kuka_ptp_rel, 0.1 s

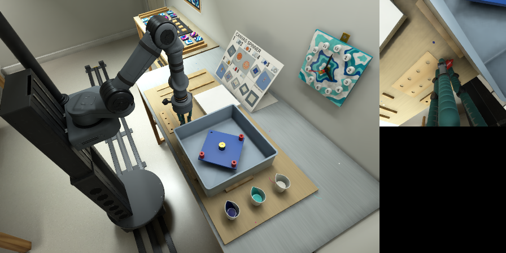R joints 30 -35 46 135 1 -1 3, 456 -58 850, 0 0 -100, 2 -100 0, 25. Torso joints 826. Base. Camera 228 -768 1737, 21 60 -77, 90 -43 -9

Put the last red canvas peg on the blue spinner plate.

PTP_REL {A1 -0.93, A2 1.14, A3 -1.33, A4 0.60, A5 -0.82, A6 0.87, A7 -0.33}
GRIP(20.7)
SET_torso({t1 3.2})
